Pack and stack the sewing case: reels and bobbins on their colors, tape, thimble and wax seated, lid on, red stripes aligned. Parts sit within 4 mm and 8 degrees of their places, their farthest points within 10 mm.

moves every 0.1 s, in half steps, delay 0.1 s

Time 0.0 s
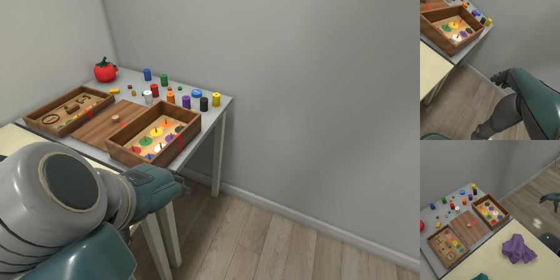C542 R475582295500600500539500592096t515488623i521606624m504606625r487607622l472604602e517578224

hold
Rm500498500
Ri498500500m500481499r500489501l500498501
Ri496500500m500456485r500458494l502476507
Ri495500500m502445462r502437467l506446496
Rm502458456r503449447l507439468
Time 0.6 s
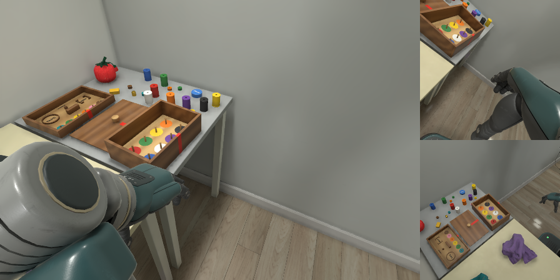C542 R475582295500600500539500592086t515488623i518605624m504573618r487578620l473590608e517578224

Ri498500500m502482468r502476456l505461455
Rr501496479l501489465
Rm500499494l500501483
Rm500500496r500500498
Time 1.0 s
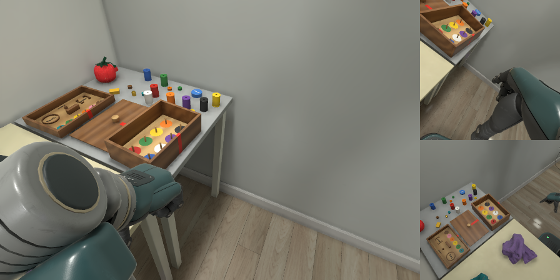C542 R475582295500600500539500592072t515488623i516605624m506544578r490539570l478539564e517578224

R500494500r500501496l501500497
R500480500e500482500
R498464499r500500498e500464500
R498450499r500500499e499454502
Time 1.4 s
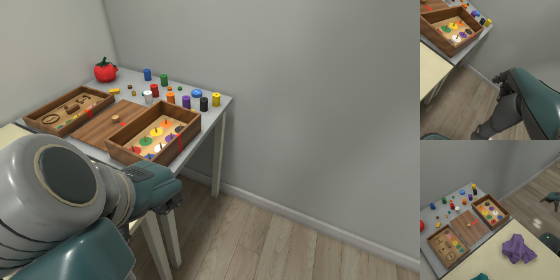C542 R475579295500600500539500592072t515488623i516605624m506544575r490540567l479539560e516577224

R499448497e497454503
R500452500e497456501
R500462500e501458498
R500476500e507464494
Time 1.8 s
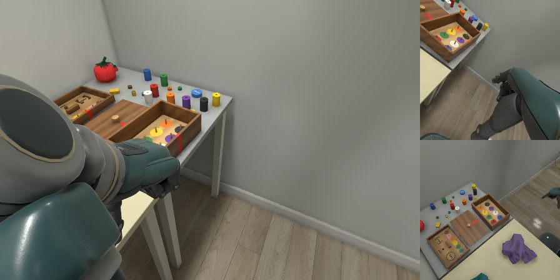C542 R475569295500600500539500592072t515488623i516605624m506544575r490540566l479539560e516568225

R499492497
hold
hold
hold
